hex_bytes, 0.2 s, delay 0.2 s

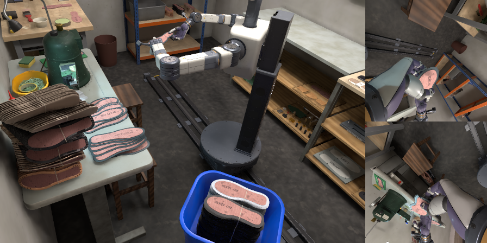R -40 805 1853, -79 -7 -61, -11 99 3, 0, tips 16 37 124, 22 52 125, 4 51 124, -13 49 122, -28 50 110. L -137 794 1684, -3 -10 99, 11 -99 -9, 47, tips 15 -16 124, 21 -77 126, 4 -77 125, -13 -78 121, -27 -81 109. Base. Camera 1706, 4 65 76, 100 -6 0

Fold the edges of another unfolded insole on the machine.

800800800800800800FE8800800800800800800800800800800800800800800800801801722800800800836800800800800800800800800800800800800800800800800800800
